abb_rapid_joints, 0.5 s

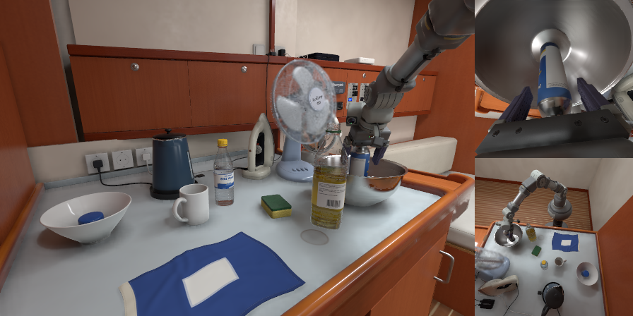R joints -4 45 0 76 -1 33 0, 718 48 139, 43 3 -90, -7 100 0, 88. Torso joints 120. Camera -50 299 331, 95 19 -25, 19 -98 -2
MoveAbsJ [-3.8,45.1,0.3,75.8,-0.6,33.3,0.3], vmax, fine, tool0;
g_MoveTo 88.3;
Set_torso [120.3];

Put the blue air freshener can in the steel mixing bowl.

MoveAbsJ [-3.8,36.0,0.4,81.2,-0.6,37.0,0.3], vmax, fine, tool0;
